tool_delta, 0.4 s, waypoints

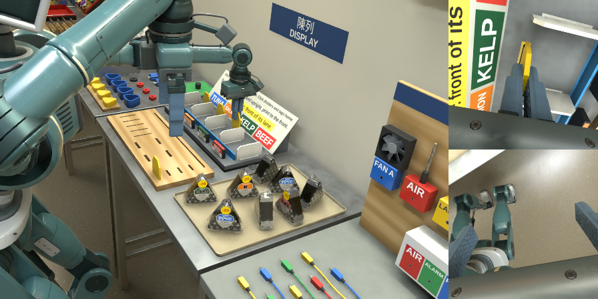R -68 312 652, 0 100 0, 25 0 -97, 110. L 83 639 1334, 0 100 0, -87 0 -49, 4. Base. Camera 725, 3 50 86, 100 -7 0

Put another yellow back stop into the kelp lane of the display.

L500500513500500500496
